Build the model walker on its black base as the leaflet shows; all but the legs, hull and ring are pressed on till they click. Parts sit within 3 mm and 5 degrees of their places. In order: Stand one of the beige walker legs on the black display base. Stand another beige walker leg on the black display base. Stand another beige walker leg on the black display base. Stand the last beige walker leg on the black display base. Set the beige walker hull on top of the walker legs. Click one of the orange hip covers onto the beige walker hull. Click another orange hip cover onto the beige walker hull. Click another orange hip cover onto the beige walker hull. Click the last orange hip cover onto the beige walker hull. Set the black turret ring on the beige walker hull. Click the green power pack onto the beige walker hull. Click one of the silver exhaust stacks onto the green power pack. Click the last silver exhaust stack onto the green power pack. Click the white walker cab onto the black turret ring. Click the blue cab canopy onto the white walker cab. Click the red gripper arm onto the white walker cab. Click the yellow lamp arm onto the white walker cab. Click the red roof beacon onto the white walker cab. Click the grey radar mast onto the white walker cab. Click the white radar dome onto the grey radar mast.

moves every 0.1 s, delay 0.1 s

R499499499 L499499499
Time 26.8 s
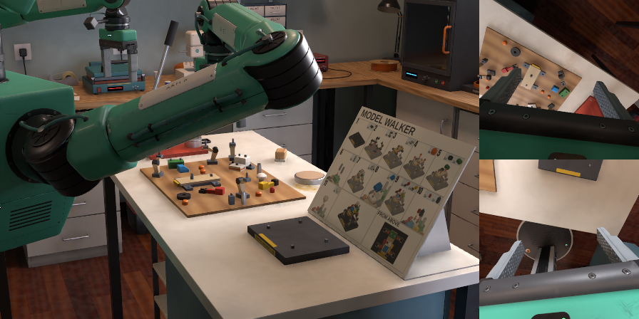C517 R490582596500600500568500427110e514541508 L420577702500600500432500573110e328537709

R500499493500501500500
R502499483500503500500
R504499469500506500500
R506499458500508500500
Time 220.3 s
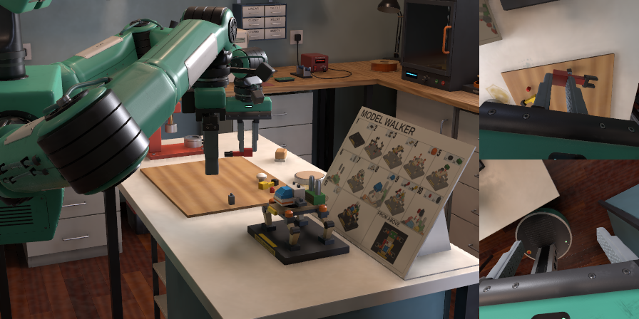C517 R487582521500600500507500400110e456550436 L508614653500600501400500490021e440552712

L525496454499487499500
L524499455500488499500
L523503457500489500500
L520507462500490500500
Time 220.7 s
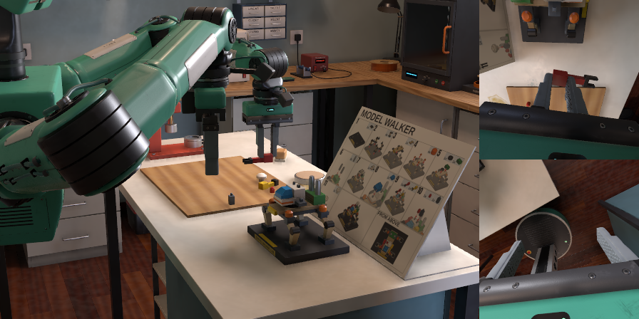C517 R487582520500600500507500400110e456550436 L519613633500600501404500473021e454550696

L517509468500492499500e523503469
L513510476499494499500e517505477
L508512484e512506484
L504513492e508508491
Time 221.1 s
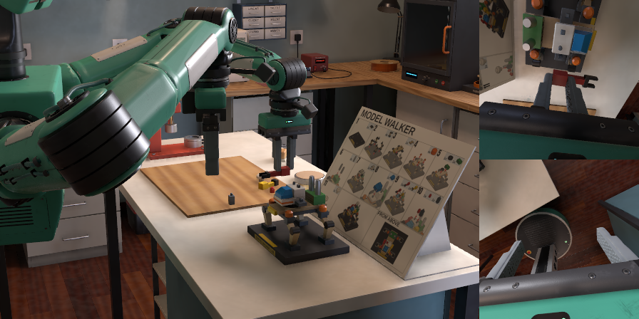C517 R487582520500600500507500400110e456550436 L526618620500600500408500462021e462552686

L501511497
L500507499
L500504500
L499502501
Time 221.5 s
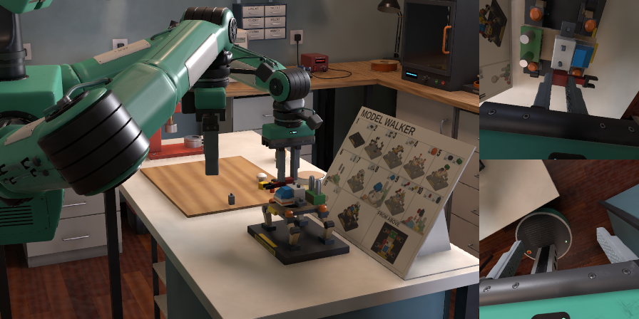C517 R487582520500600500507500400110e456550436 L527622618500600500407500462021e463554685

L499501501
hold
hold
hold
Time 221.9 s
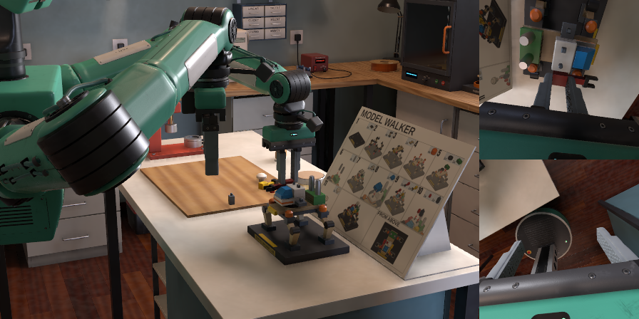C517 R487582520500600500507500400110e456550436 L527623618500600500407500462021e463554685

hold
hold
L498499502
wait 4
L499500499500499500500
L499500498
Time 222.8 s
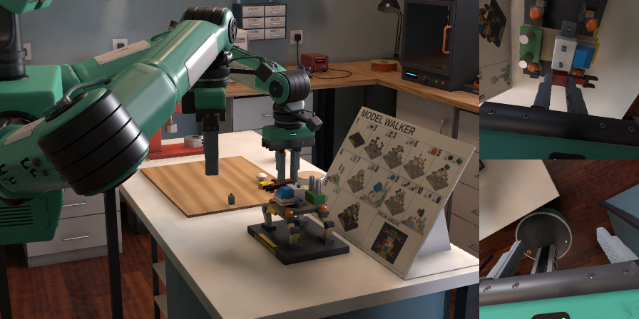C517 R487582520500600500507500400110e456550436 L527623618500600500408500462021e463554685

L499501499
L499501500
L499502501
L499504501
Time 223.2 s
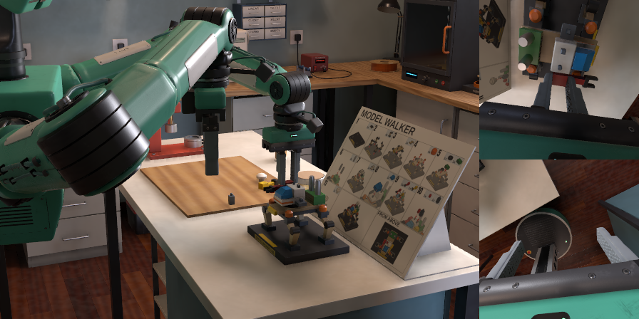C517 R487582520500600500507500400110e456550436 L527624618500600500408500461021e463555685

L499505501
L499504500
L499503500
L498504501
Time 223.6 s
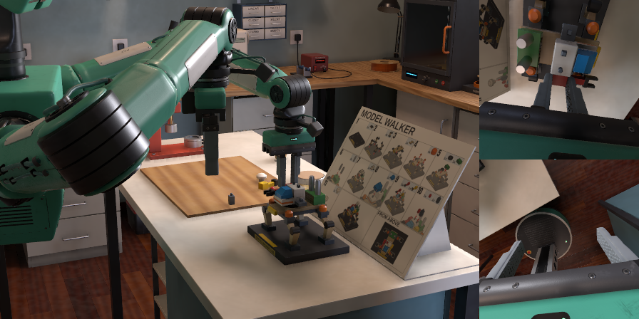C517 R487582520500600500507500400110e456550436 L527626618500600500408500461021e464556684

L498506501
L499508501
L499510501
L499512501
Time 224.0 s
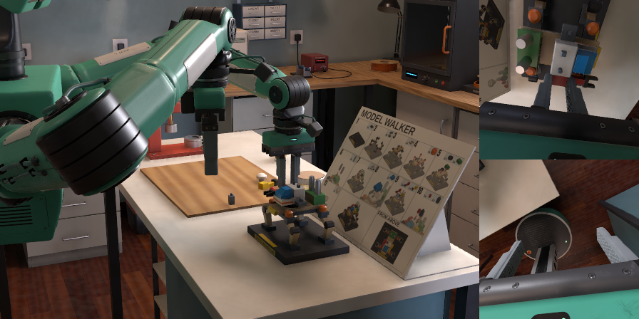C517 R487582520500600500507500400110e456550436 L527626618501600500408501461021e464556685

L499514501
L499500501
hold
hold
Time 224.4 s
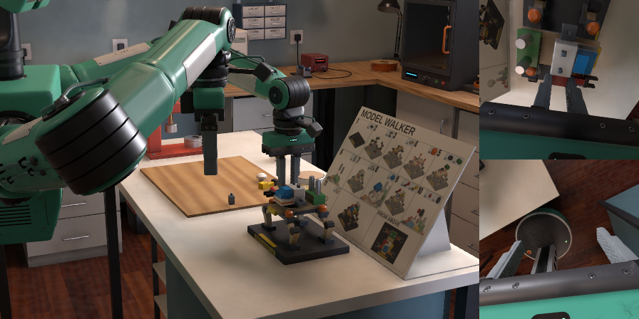C517 R487582520500600500507500400110e456550436 L527626618500600500408500461021e464556685

hold
hold
hold
L498500501500499500510
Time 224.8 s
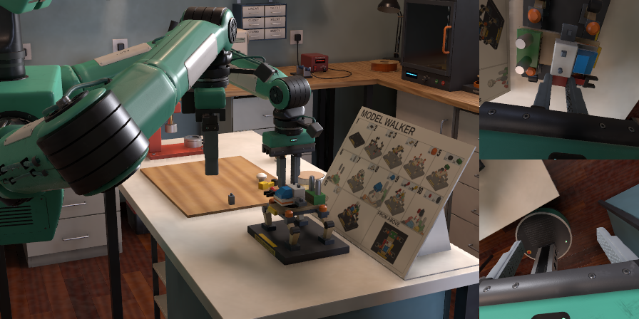C517 R487582520500600500507500400110e456550436 L527626618500600500408501461021e464556685

L498500501500499500509
L499500501500500500500
hold
L499494503
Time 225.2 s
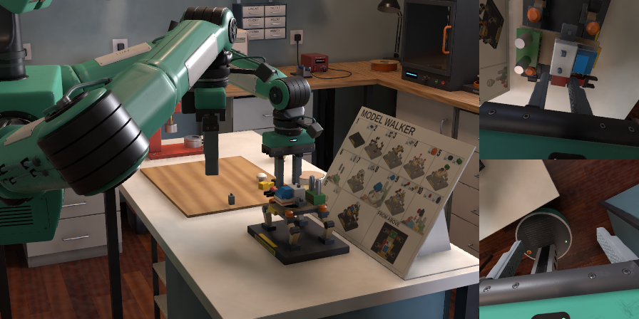C517 R487582520500600500507500400110e456550436 L527626618500600500408500461030e464556685

L498486507
L496480517500499500500
L494480530500497500500
L492484543500495500500e481493526
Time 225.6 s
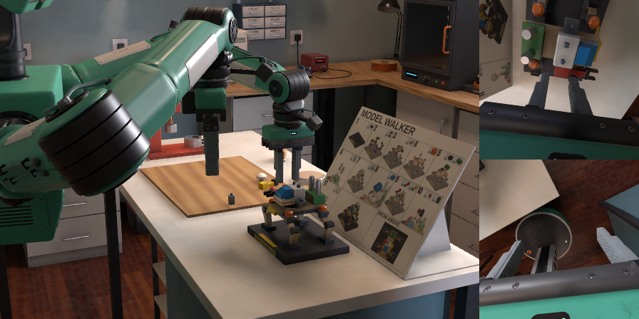C517 R487582520500600501507501400110e456550436 L527620623500600500408501460030e460554690

L492489551500494500500e477495530
L492493555500493500500e475499531
L491498555500493500500e475503530
L491501555500493500500e476505528
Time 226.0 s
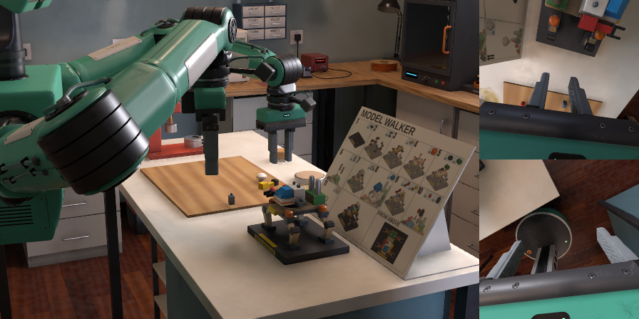C517 R487582521500600500507500400110e456550436 L524617644500600500413501451030e449552704

L491504555500493500500e476506526
L491507555500493500500
L492509554501493500500
L492513553501493500500
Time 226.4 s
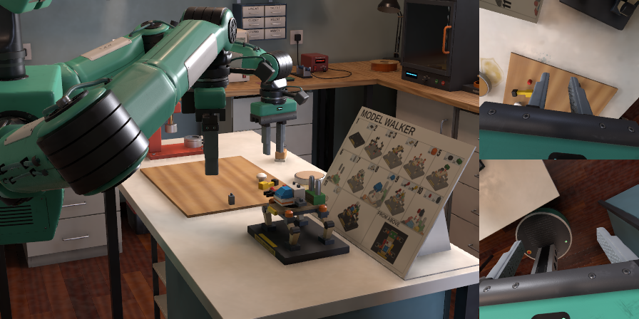C517 R487582521500600500507500400110e456550436 L520619668501600500418501443030e438556715

L492517552500494500500e481511517
L492522550500494500500e482511515
L493525545501494500500
L494528537501495500500
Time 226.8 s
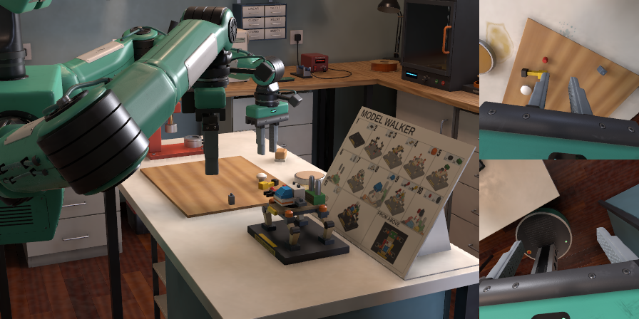C517 R487582521500600500507500400110e456550436 L518627690500600500424500435030e430561722

L495530528500496500500
L496529518
L498526510
L499520504
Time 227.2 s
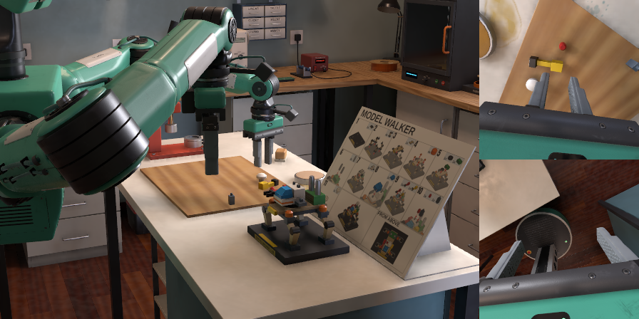C517 R487582521500600500507500400110e456550436 L516640701500600500427500432030e428567724

L498515500e505504498
L499508499
L499503499
L499500500
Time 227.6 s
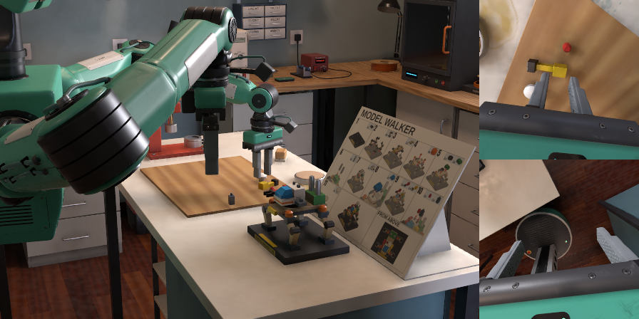C517 R487582521500600500507500400110e456550436 L516646701500600501427500432030e428568724

hold
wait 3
L500499499
hold
L499499499
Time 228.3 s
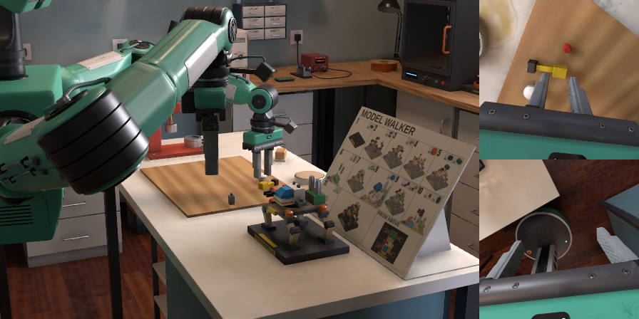C517 R487582521500600500507500400110e456550436 L516646701500600501427500432030e428568724

hold
hold
L499503500500500500504
L499507500
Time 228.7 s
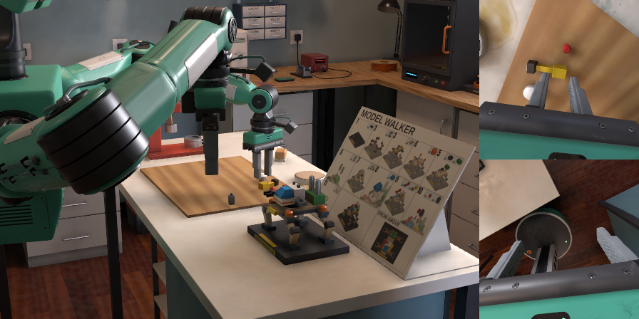C517 R487582521500600500507500400110e456550436 L516647701500600501427500432033e428569724

L499510500
L499510500
L499508500
L500505500
